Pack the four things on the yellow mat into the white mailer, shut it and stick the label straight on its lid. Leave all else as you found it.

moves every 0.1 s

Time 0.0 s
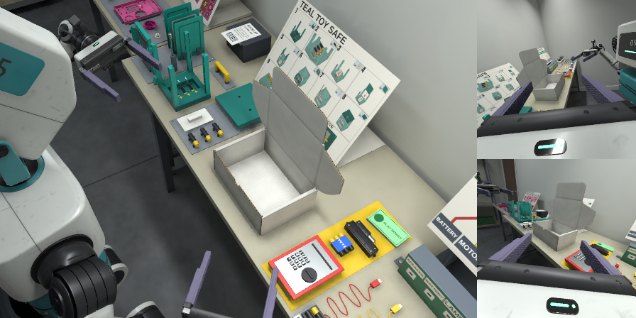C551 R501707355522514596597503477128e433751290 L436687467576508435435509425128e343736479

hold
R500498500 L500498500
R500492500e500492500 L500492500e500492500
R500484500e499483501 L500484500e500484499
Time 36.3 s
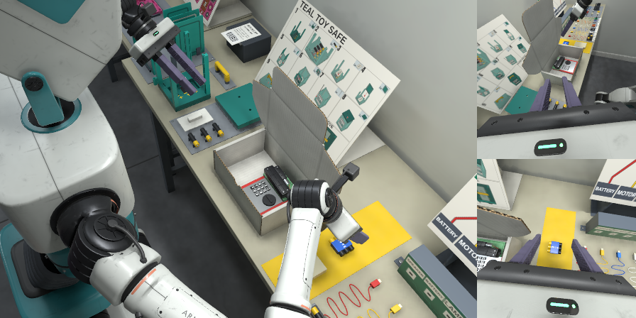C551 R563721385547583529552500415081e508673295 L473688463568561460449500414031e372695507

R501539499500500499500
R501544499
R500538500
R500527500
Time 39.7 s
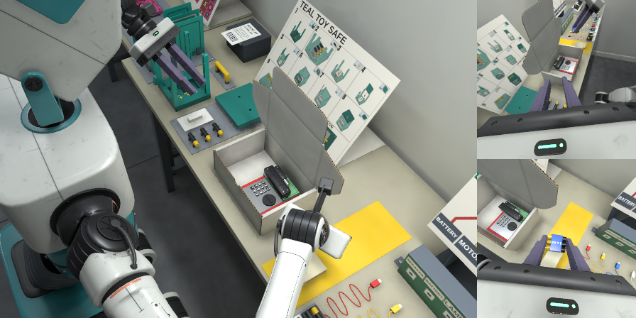C551 R545713378530583547584500446049e495662278 L473688463568561460449500414031e372695507

R475498526500482501500
R475499536500482501500
R474500541500482500500e523515524
R474500542500482500500e524514527
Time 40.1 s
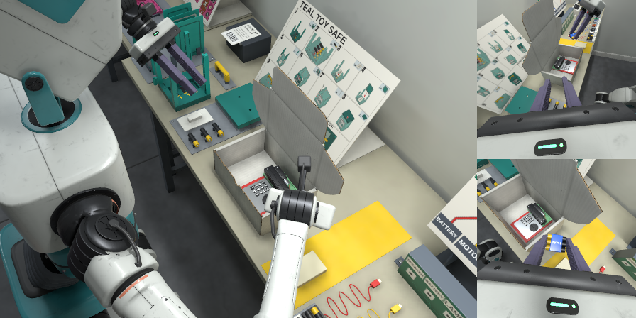C551 R533713394516583553596500471049e501667284 L473688463568561460449500414031e372695507

R474500542500482500500
R474501542500482500500
R474500542501482500500
R474500541501482500500
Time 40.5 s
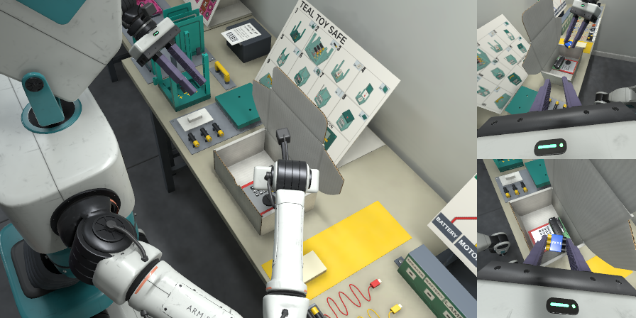C551 R522713412500583556600500499049e511673299 L473688463568561460449500414031e372695507

R474500541500482500500
R474500541500482500500
R474500541501483500500
R474502540501483500500
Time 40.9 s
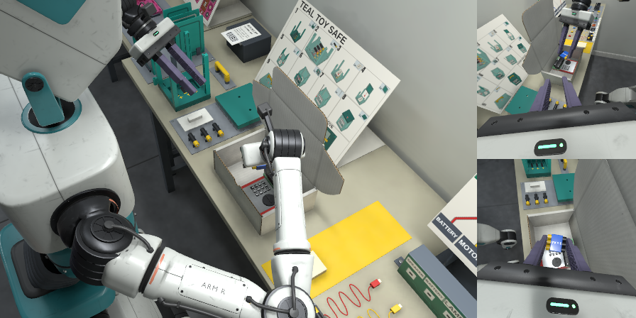C551 R510714430485583554597501526049e518678319 L473688463568562460449500414031e372695507

R476512537500483500500
R479524532500486500500
R487536520501492500500
R495545507501497500500
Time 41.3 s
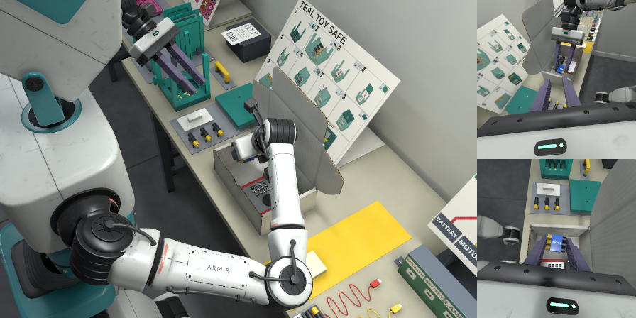C551 R502726441476583550591501542049e518684334 L473688463568561460449500414031e372695507

R500543501
R500535500
R500525500
R501518499500500499512
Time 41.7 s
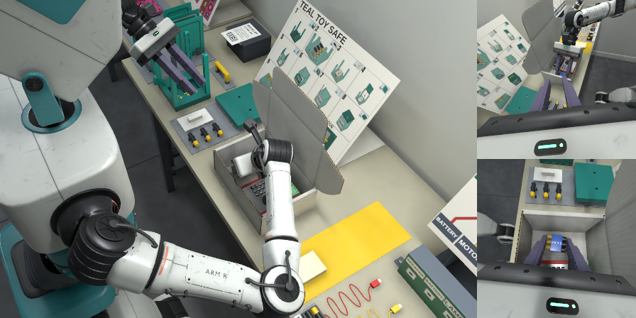C551 R502740441476583550591501542049e515691332 L473688463568561460449500414031e372695507

R500510499
R500503500
hold
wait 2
R500488500
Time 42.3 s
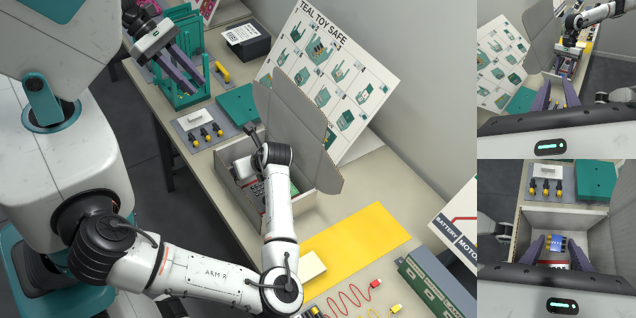C551 R502742441476583550590500543061e515691332 L473688463568561460449500414031e372695507

R500475499
R500463496e508480498
R500456492500500501496e508478495
R504454485
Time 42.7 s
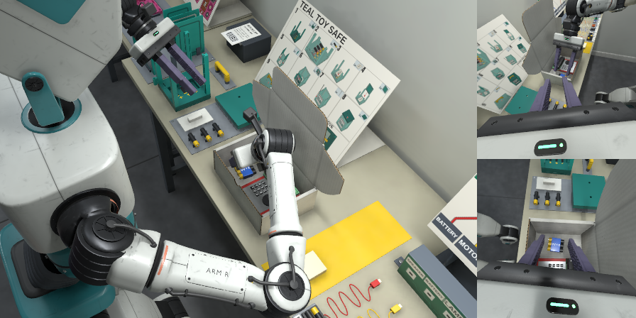C551 R502727439476583551591500542061e518684331 L473688463568561460449500414031e372695507

R508457478502499501486
R515467470505498503500
R521477464507498504488
R525485460507497504500
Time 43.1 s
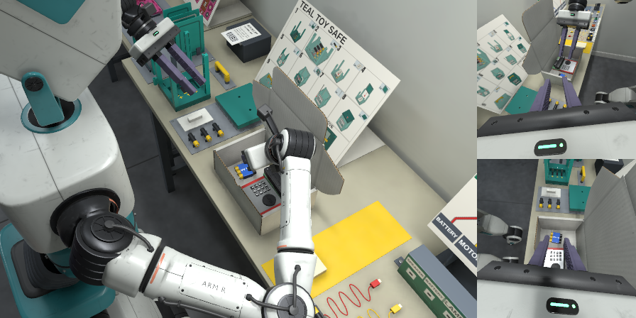C551 R509712427472578556590500544035e517679318 L473688463568561460449500414031e372695507

R526488459507497504489
R527489459508497504500
R527489459508497504491 L502500500
R529490461507498504500 L509497502500504500500
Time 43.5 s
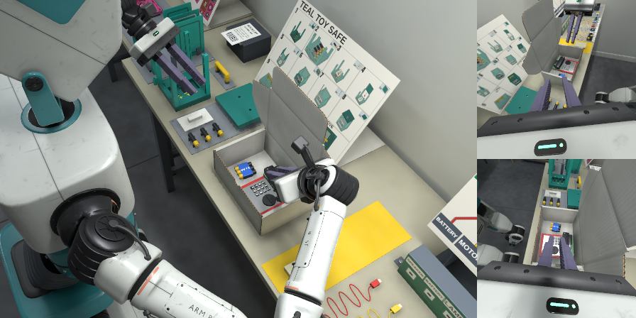C551 R521706409465569563588500548015e511677301 L473688463568561460449500414031e372695507

R531490463506498504497 L518493504499508500500
R536491466506498504500 L527489506499512499500
R539492470505498503500 L534486507499515498500
R542493473504498502500 L539485508499516499500
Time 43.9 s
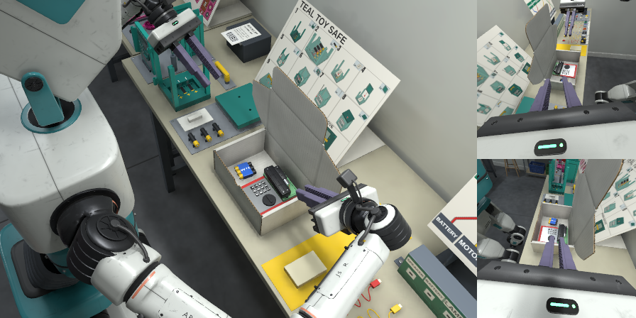C551 R536702394460561568586500550012e510676298 L484684465561560448435499424031e388694508

R544494478503499502500 L540485509499516499500
R545497492502499501500 L539485508499516498500
R544500507 L539486506499515498500
R534503522 L538492496500511499500
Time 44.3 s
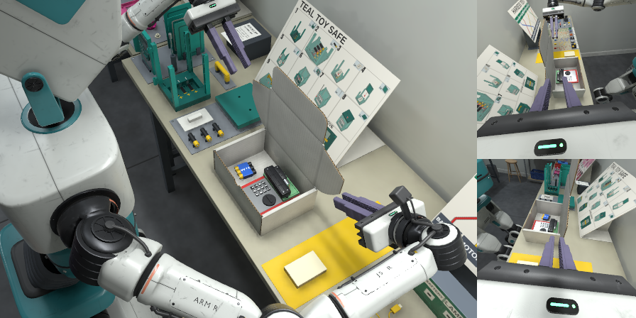C551 R556700390457557570585500552012e517675313 L501677469546558433418499443031e412685505

R521504531499500500500 L536498486500506499500
R505504529 L529501483500502499500
R494503523 L520502486
R493502512 L510502492
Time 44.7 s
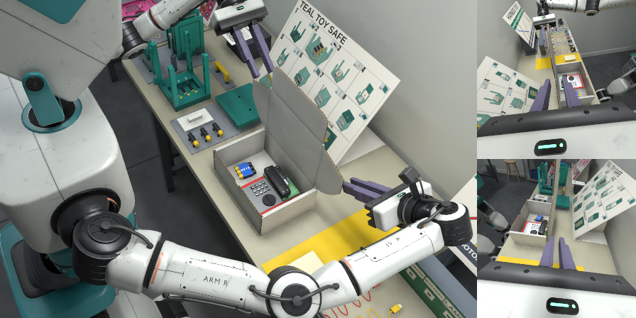C551 R559702401457557570585501552012e520674325 L514677463542557429414500449031e424680500

R497501504 L503501497
R500500501
hold
hold
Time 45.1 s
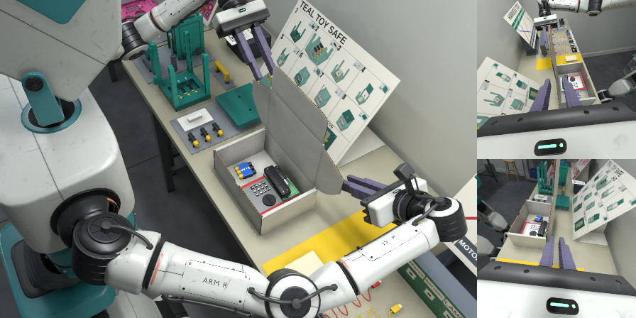C551 R558702402457557570585501552012e520674324 L515677462543557430415500448031e425680499

L504501495
L507502488
L510503483
L511504482
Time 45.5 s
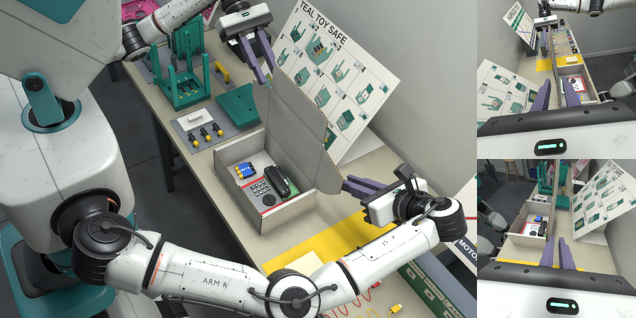C551 R558702402457557570585501552012e520674324 L518678457543557430415500448031e427681498

L510504484
L508503487e508503492
L504502493
hold
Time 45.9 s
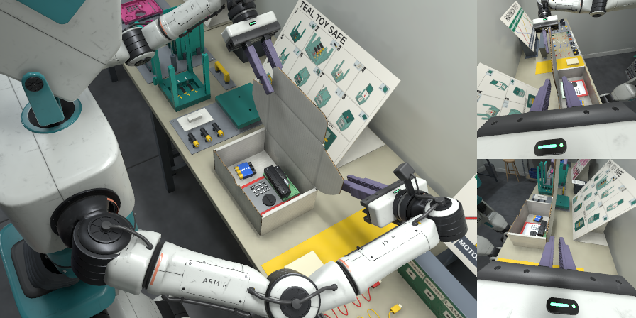C551 R559702402457557570585501552012e520674324 L521680452542557430415500448031e430682495

L500499500
L500499500500500500470
hold
hold
hold
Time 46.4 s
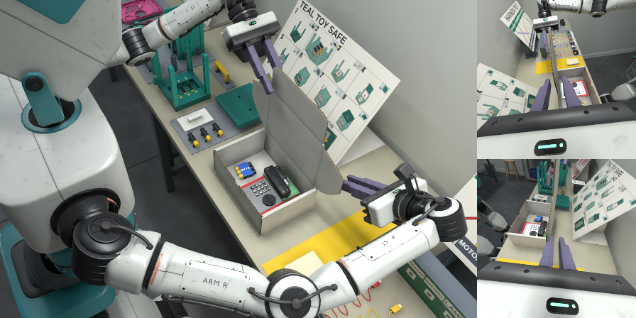C551 R559702402457557570585501552012e520674324 L521679452543557430415500448031e430682495

hold
hold
R499500500500500500520
R497500498
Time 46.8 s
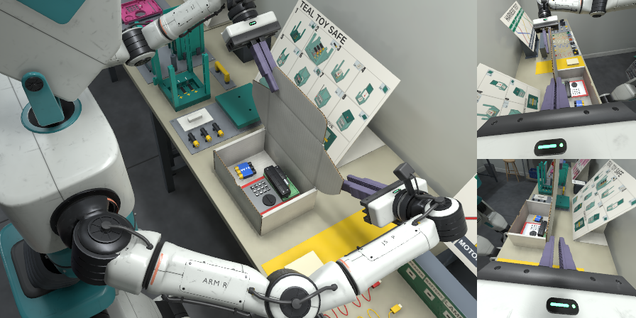C551 R558702402457558570585501552012e520674324 L521679452543557430415500448002e430682495

R494500496501501499540
R491500496
R488500497500500500527
R486500500
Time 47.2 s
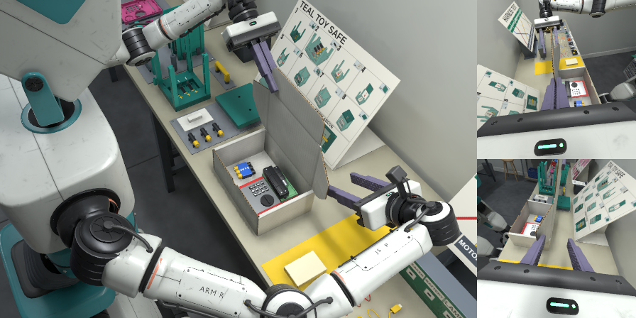C551 R555702401459557571586499551057e518676318 L521679452541557429414500450002e430681494

R485500503
R484500506
R483500509
R483500512
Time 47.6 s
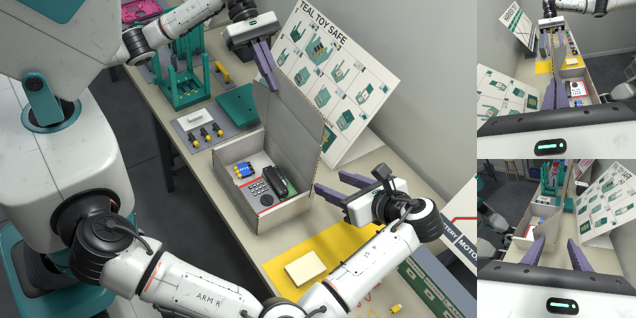C551 R548702403458558570586500551058e516678313 L521679452542557429414500449002e430681495

R483500513
R486500513
R489500513500500500496
R490500513
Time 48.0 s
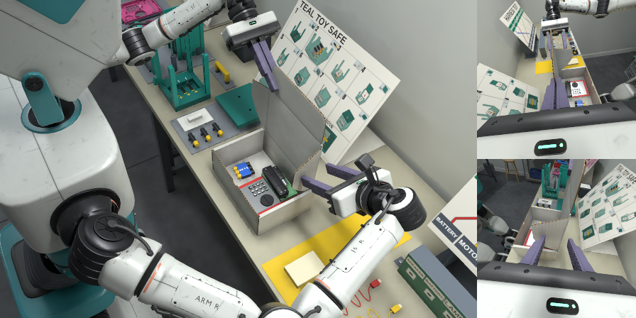C551 R542702408458558570586499552058e515680312 L521679452542557430414500449002e430681495

R491501513500500501488e501499502
R493501512
R494499511501500500480
R495499512
